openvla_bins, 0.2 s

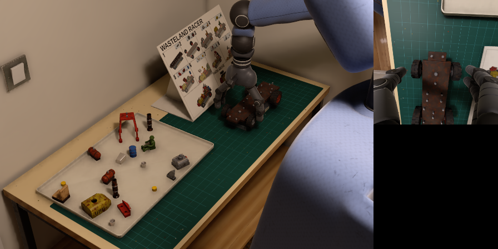R 185 -56 1878, 2 81 59, -81 -33 48, 139, tips 0 -81 176, 15 80 178, -15 80 178. Base. Camera 1151, -1 -80 -59

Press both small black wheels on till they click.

128 135 133 128 128 128 233 128 128 128 128 128 128 128 128 128 128 128 128
